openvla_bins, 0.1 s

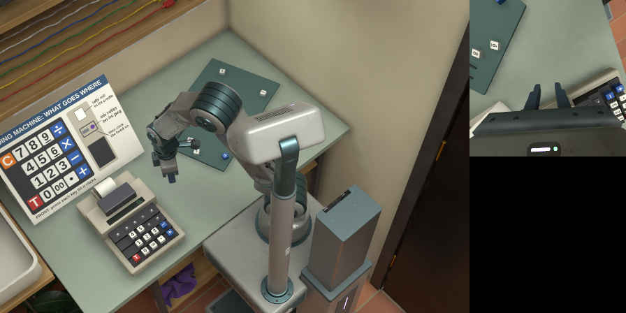R -195 55 1889, 3 57 82, 20 80 -57, 29. Base. Camera 1674, -3 -57 -82

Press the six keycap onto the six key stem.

138 114 142 128 137 141 66 128 128 128
